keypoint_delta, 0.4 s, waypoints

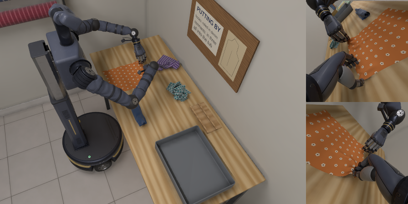R -28 1364 1305, 7 100 5, -43 -1 90, 0, tips 15 44 125, 22 50 125, 5 50 126, -12 47 122, -28 49 109. L -103 1378 1492, 1 100 2, -42 -1 91, 51, tips 15 -14 124, 21 -80 126, 4 -80 125, -12 -79 122, -28 -82 109. Base. Camera 1414, 1 79 61, 100 -1 0

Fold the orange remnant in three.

R500500500t504537481i497479489m500487493r500500500l500500500 L503506503497500495493500503t500500500i500501500m500501500r500500500l500500500 B500500500
